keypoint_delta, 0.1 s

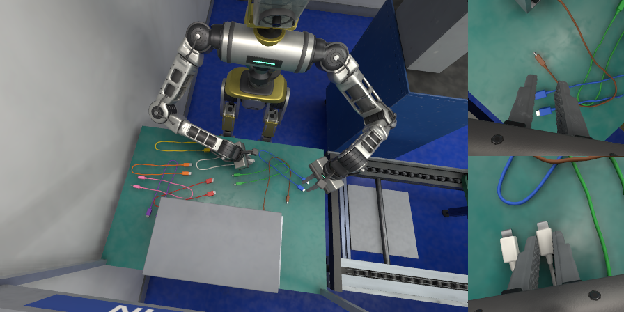R 107 953 334, 50 86 9, 18 0 -98, 16. L 305 781 180, -31 94 -15, -45 0 89, 22. Base. Camera 971, 4 94 35, 100 -4 0

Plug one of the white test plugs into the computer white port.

R500494499502501486497501516 L500500500 B500500500
